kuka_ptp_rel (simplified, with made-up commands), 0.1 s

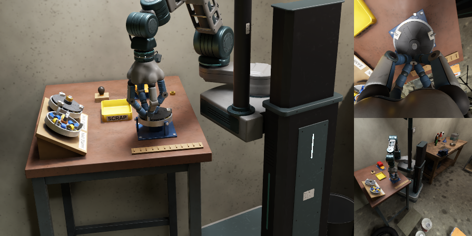R joints -39 -78 21 93 -1 66 -57, 5 462 90, 0 -1 -100, -100 9 0, 15, tips 0 -17 156, 18 0 157, 0 18 157, -16 0 158. Torso joints 544. Base. Camera -1363 1110 714, 81 -44 -40, -49 -87 -3

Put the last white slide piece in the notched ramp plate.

PTP_REL {A1 -0.11, A2 0.06, A3 0.26, A4 -0.05, A5 0.02, A6 -0.21, A7 0.04}
GRIP(0.3)
